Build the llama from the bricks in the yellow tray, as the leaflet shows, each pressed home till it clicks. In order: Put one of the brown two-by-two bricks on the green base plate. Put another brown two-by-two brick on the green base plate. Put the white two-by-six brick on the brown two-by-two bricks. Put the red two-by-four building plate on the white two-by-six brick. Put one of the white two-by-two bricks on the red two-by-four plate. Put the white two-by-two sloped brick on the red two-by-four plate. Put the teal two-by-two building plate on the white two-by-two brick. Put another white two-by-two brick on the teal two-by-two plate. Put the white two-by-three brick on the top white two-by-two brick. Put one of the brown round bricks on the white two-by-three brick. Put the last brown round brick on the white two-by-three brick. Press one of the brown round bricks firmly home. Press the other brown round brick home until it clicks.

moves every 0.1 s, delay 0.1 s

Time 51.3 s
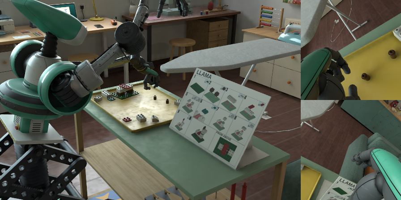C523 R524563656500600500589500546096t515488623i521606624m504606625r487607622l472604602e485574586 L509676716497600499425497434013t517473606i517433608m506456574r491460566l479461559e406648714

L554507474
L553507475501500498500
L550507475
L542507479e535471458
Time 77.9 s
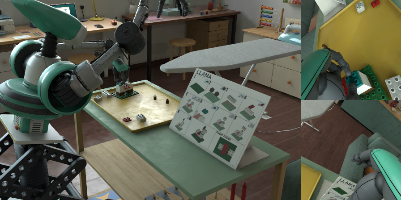C523 R524563656500600500589500546096t515488623i521606624m504606625r487607622l472604602e485574586 L463672731501600500432501573008t517469607i518438608m507455563r490457556l478458551e368620733

L499510500
L500511500
hold
hold
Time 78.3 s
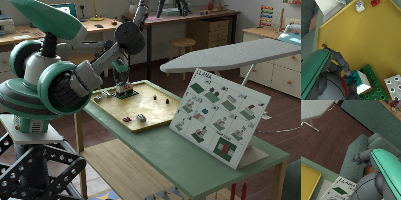C523 R524563656500600500589500546096t515488623i521606624m504606625r487607622l472604602e485574586 L463673731501600500432501573008t518469606i518438607m507455563r490457556l478458551e368621733

L499506500
L499502500
L499499500
L499497500
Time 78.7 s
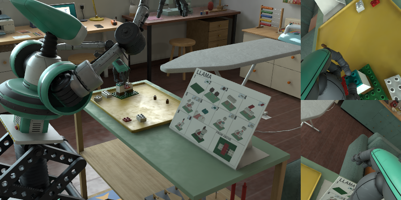C523 R524563656500600500589500546096t515488623i521606624m504606625r487607622l472604602e485574586 L463673731500600500432500573008t518469606i518438607m507455563r490457556l478458551e368621733

L499497500
L500497500
hold
hold
